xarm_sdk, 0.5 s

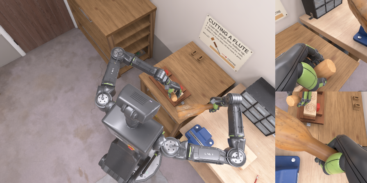R 421 -316 1071, -39 -18 -90, 64 66 -40, 0, tips 14 50 119, 21 46 124, 4 45 123, -12 47 122, -27 48 108. L 406 -66 987, -32 -28 -90, -73 68 5, 32, tips 6 -21 123, 22 -66 125, 4 -68 125, -12 -67 122, -28 -64 110. Base. Camera -173 -203 2278, 33 26 -91, 59 -81 -2
right.set_servo_cartesian([420.8, -315.8, 1071.3, -156.0, -8.2, 132.1])
right.set_gripper_position(0)
right.move_thumb(13.7, 49.8, 118.9)
right.move_index(21.2, 45.7, 123.7)
right.move_middle(3.5, 44.7, 123.0)
right.move_ring(-12.0, 47.3, 121.9)
right.move_little(-27.0, 47.7, 108.4)
left.set_servo_cartesian([405.9, -66.0, 987.3, 177.0, -25.1, -131.9])
left.set_gripper_position(280)
left.move_thumb(6.3, -20.6, 123.5)
left.move_index(22.3, -66.5, 125.2)
left.move_middle(4.3, -68.0, 125.5)
left.move_ring(-12.4, -67.0, 122.1)
left.move_little(-28.0, -64.0, 109.6)
base.move(0.0, 0.0, 0.0)

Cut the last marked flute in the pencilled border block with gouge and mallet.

right.set_servo_cartesian([420.5, -315.1, 1073.3, -156.2, -9.5, 132.1])
right.move_thumb(21.7, 81.8, 97.3)
right.move_index(17.2, 16.7, 104.7)
right.move_middle(5.4, 35.6, 116.8)
right.move_little(-27.1, 48.4, 108.6)
left.set_servo_cartesian([408.1, -63.9, 985.8, 177.1, -25.1, -131.9])
left.set_gripper_position(148)
left.move_thumb(12.4, -59.3, 109.8)
left.move_index(20.2, -46.5, 118.2)
left.move_middle(4.3, -57.4, 121.7)
left.move_ring(-12.4, -60.2, 119.7)
